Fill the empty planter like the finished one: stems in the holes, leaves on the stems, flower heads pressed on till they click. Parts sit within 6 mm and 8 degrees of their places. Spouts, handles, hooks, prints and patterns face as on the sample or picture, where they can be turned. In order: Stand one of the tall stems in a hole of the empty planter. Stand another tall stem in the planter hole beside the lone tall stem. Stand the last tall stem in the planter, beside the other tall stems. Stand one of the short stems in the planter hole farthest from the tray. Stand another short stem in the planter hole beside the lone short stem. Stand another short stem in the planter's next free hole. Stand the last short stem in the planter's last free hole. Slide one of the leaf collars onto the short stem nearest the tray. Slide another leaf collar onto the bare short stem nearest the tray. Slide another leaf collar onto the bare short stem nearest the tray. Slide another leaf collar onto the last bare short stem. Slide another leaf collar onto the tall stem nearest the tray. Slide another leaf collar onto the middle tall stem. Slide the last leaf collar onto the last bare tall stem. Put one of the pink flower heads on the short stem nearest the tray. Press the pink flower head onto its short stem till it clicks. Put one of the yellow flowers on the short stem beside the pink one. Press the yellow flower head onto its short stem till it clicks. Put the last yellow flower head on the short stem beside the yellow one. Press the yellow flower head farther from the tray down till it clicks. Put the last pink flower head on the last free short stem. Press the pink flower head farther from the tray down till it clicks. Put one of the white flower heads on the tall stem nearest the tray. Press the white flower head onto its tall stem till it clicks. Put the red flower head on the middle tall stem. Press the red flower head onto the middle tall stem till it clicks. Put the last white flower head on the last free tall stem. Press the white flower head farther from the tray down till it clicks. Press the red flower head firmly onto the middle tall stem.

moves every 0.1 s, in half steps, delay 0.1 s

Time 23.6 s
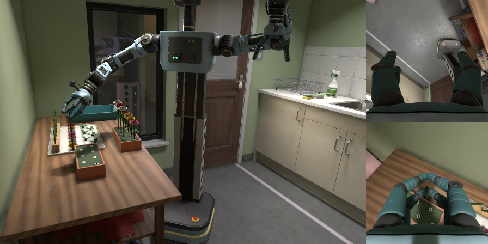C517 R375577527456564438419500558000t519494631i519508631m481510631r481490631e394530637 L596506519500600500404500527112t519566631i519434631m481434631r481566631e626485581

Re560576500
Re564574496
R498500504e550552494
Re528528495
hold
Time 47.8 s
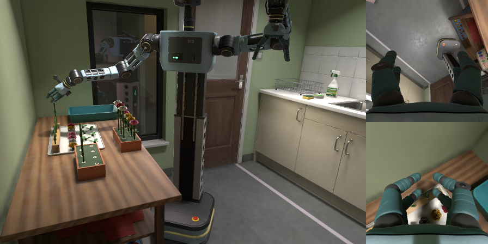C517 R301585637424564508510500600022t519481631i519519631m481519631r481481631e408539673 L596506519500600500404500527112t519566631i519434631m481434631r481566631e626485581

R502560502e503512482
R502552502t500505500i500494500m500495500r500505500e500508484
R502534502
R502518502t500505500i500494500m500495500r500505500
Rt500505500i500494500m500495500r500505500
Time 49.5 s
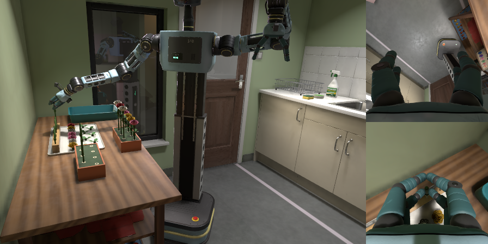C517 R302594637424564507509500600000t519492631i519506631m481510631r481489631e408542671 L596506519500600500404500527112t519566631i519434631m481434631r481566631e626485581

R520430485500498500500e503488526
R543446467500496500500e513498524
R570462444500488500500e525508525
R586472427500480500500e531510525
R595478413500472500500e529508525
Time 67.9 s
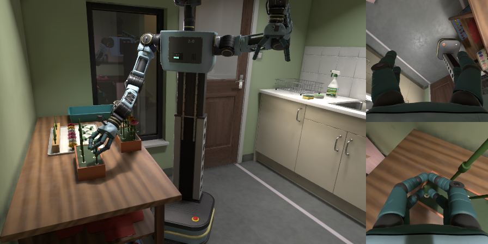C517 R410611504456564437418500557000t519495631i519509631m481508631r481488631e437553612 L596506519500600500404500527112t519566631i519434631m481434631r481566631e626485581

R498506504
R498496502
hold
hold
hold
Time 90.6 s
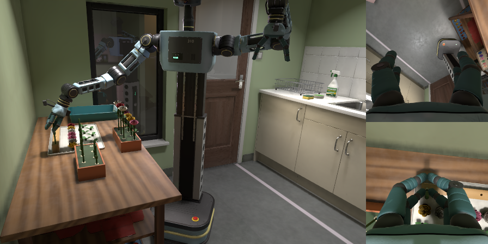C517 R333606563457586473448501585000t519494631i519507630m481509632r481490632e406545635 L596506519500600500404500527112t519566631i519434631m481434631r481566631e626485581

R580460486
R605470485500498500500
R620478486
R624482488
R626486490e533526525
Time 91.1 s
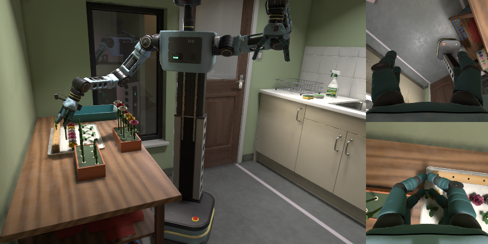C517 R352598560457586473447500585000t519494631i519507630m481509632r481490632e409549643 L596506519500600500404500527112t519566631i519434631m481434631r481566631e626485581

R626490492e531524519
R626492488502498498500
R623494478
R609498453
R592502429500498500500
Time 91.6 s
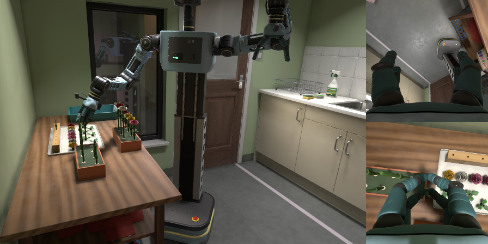C517 R379596557458587473446500584000t519494631i519507630m481509632r481490632e416554647 L596506519500600500404500527112t519566631i519434631m481434631r481566631e626485581

R569510410
R549518407e525500411
R532524423e518494427
R520526449
R509520474
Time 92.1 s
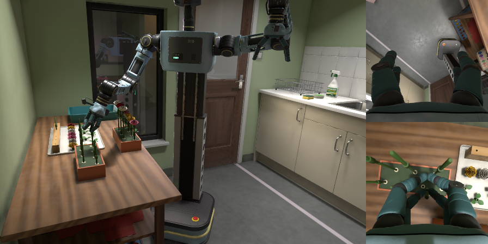C517 R392599539457587474446499584000t519494631i519507630m481509632r481490632e423556631 L596507519500600500404500527112t519566631i519434631m481434631r481566631e626485581

R504510492
hold
hold
hold
hold
hold
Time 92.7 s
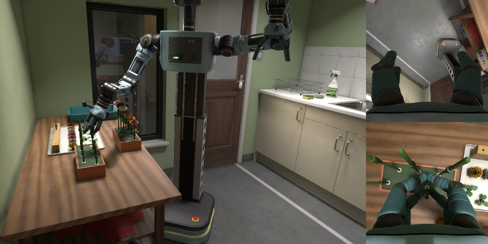C517 R393601537458586473446500584000t519494631i519507630m481509632r481490632e425556628 L596506519500600500404500527112t519566631i519434631m481434631r481566631e626485581

R498500504
R496500504
hold
hold
hold
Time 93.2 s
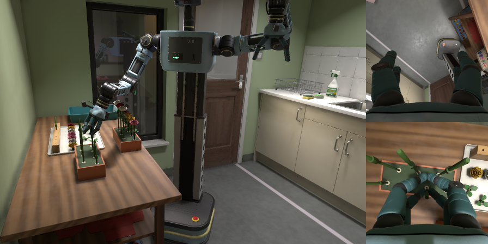C517 R393601537458586473446500584000t519494631i519507630m481509632r481490632e424556628 L596506519500600500404500527112t519566631i519434631m481434631r481566631e626485581

hold
hold
R500498504
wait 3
R500504502
R500508500
R500512500
R498514500
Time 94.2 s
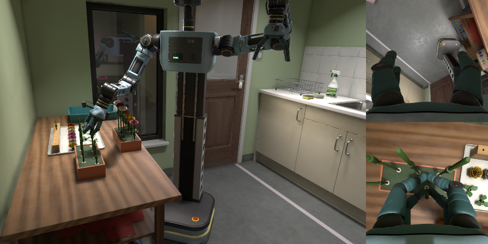C517 R393602537458586473446500584000t519494631i519507630m481509632r481490632e425556628 L596506519500600500404500527112t519566631i519434631m481434631r481566631e626485581

R498514502
R500518502
R500524504
R500532502
R498536502
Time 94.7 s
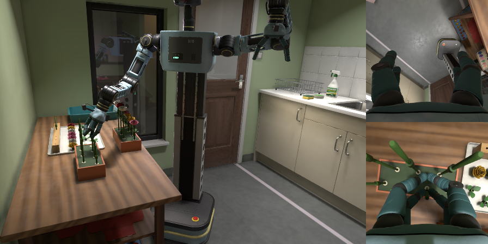C517 R393605537458586473446500584000t519494631i519507630m481509632r481491632e425556628 L596506519500600500404500527112t519566631i519434631m481434631r481566631e626485581

R498540502
R498540502
R500536502
R500520504
R500506504
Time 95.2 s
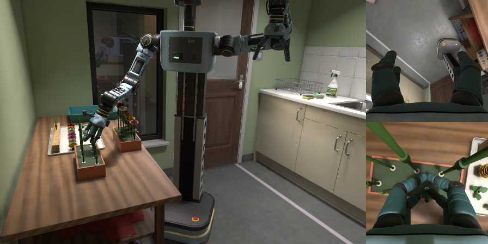C517 R393612536458586473446500584000t519494631i519507630m481509631r481491631e427557627 L596506519500600500404500527112t519566631i519434631m481434631r481566631e626485581

R500498504
hold
hold
hold
Rt500498500i500501500m500499499r500501499
Rt500492500i500507500m500505499r500495499
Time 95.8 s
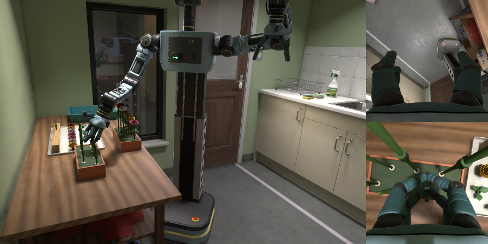C517 R393613537458586473446500584000t519494631i519507630m481509632r481491632e427557627 L596506519500600500404500527112t519566631i519434631m481434631r481566631e626485581

Rt500488500i500511500m500510499r500491499
Ri500510501m500510500r500491500
Rm500507500r500493500
Rr500497500
Ri500502500
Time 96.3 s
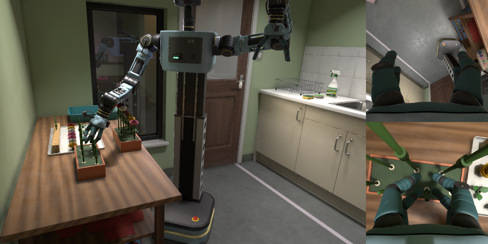C517 R393613537458586473446500584020t519482631i519518631m481519631r481481631e427557627 L596506519500600500404500527112t519566631i519434631m481434631r481566631e626485581

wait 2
R498482502
R498462502
R498440502e484494502
R498428506
R497430524
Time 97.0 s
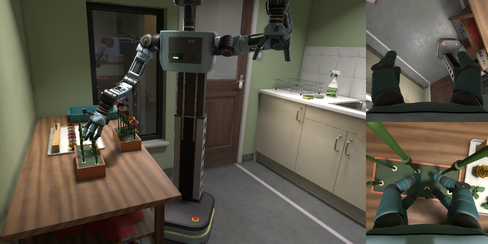C517 R393608537458586473446500584022t519481631i519519631m481519631r481481631e426556628 L596506519500600500404500527112t519566631i519434631m481434631r481566631e626485581

R495440546498502504500
R486454576496506508500
R475464597494510514500
R457470607491514518500e481498599
R437476600491516520500
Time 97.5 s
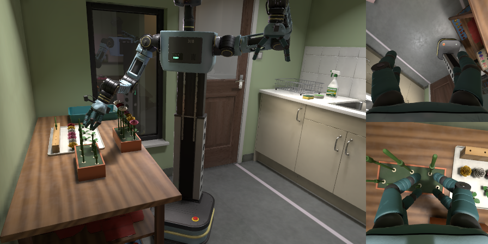C517 R391595547454584472448500585022t519481631i519519631m481519631r481481631e423557639 L596506519500600500404500527112t519566631i519434631m481434631r481566631e626485581

R414484579489518522500
R394492555489518524500
R383502530489518524500
R380508514489518524500e498500490
R386518509491514520500e501502480
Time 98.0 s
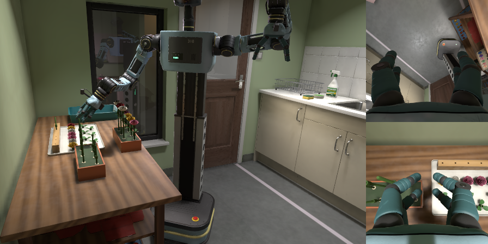C517 R372592562438573472459500591022t519481631i519519631m481519631r481481631e419555653 L596506519500600500404500527112t519566631i519434631m481434631r481566631e626485581

R396524509494512516500e497500478
R418526513496508512500
R439522516
R466514513
hold
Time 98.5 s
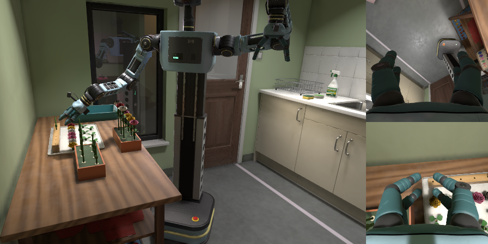C517 R351596564428565475467500594022t519481631i519519631m481519631r481481631e418555650 L596506519500600500404500527112t519566631i519434631m481434631r481566631e626485581

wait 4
R502500502
hold
hold
B498499501
B492494503
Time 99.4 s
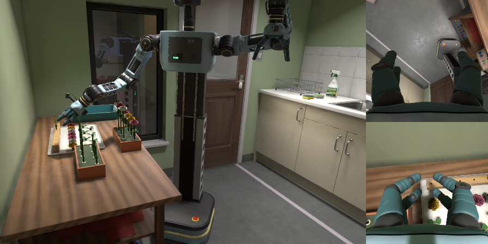C517 R349597565428564475467500594022t519481631i519519631m481519631r481481631e418555650 L596506519500600500404500527112t519566631i519434631m481434631r481566631e626485581

B483487507
B474480511
B466474514
B458469516
R498500504 B453464519
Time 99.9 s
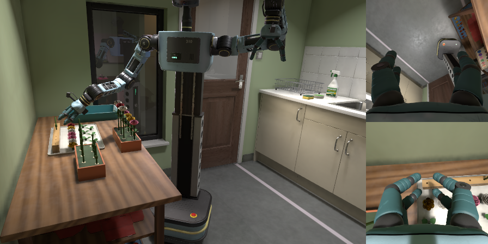C517 R348597570428564473464499593022t519481631i519519631m481519631r481481631e413555659 L596507529500600500403500524112t519566631i519434631m481434631r481566631e623485596

B449461521
B446458522
B445458522
B446458522
B447460521
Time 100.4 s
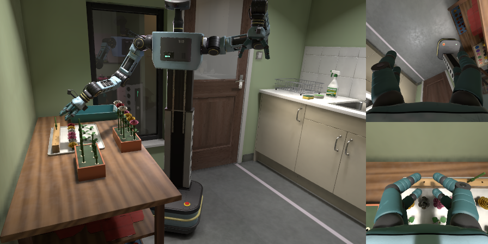C517 R340597590431564467457500590022t519481631i519519631m481519631r481481631e399555682 L590506570500600500401500516112t519566631i519434631m481434631r481566631e613485635

B450462520
B456466518
B462471516
B469477513
B477483509
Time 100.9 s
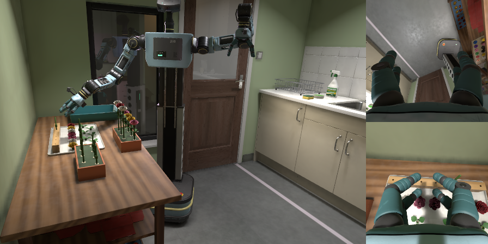C517 R332597607433564462451500587022t519481631i519519631m481519631r481481631e385555702 L583506605500600500400500509112t519566631i519434631m481434631r481566631e602485670

B487489505
hold
hold
hold
hold
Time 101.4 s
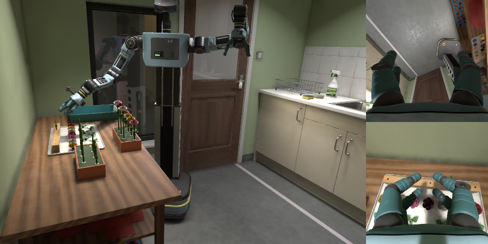C517 R330597611434565461449500586022t519481631i519519631m481519631r481481631e381555707 L580506614500600500400500508112t519566631i519434631m481434631r481566631e598485680

hold
hold
hold
hold
hold
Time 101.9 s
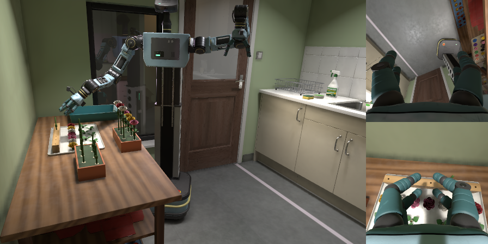C517 R330597611434564461449500586022t519481631i519519631m481519631r481481631e381555708 L581506614500600500400500508112t519566631i519434631m481434631r481566631e598485680

hold
R500498502
hold
hold
L498500502
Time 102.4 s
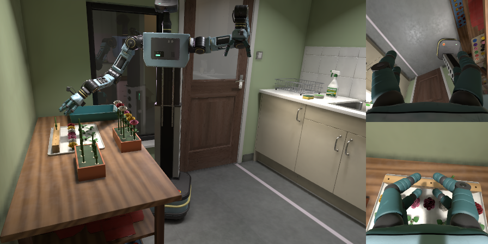C517 R330597611434564461449500586022t519481631i519519631m481519631r481481631e381555707 L581506613500600500400500508112t519566631i519434631m481434631r481566631e598485680

Re498506498 L500506502e500506498
Re498512500 L500514502e500512498
R500498502e496520500 L500520504e500522498
Re494524502 L500526504e498528498
Re492530502 L500532504e498534498
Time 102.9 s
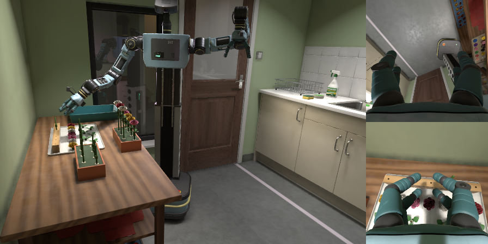C517 R330597611434565461449500586022t519481631i519519631m481519631r481481631e380556708 L581508613500600500400500508112t519566631i519434631m481434631r481566631e598487680

Re490534500 L500538502e498538498
Re490538500 L498542502e498542498
Re490540498 L498546502e498546498
Re490542498 L498550502e500548498
Re490542496 L500552502e500550500
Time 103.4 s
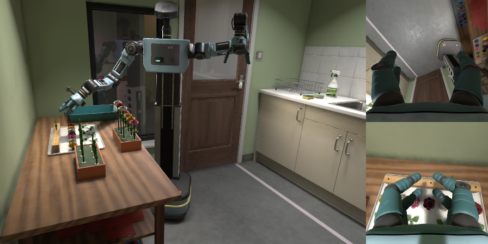C517 R330597611434565461449500586022t519481631i519519631m481519631r481481631e378564708 L581517613500600500400500508112t519566631i519434631m481434631r481566631e598495680

Re488542496 L500552504e500550500
Re488542494 L500550504e500550500
Re488544494 L500548504e500550498
Re488544492 L500546502e498550496
Re488542490 L500544502e498548496
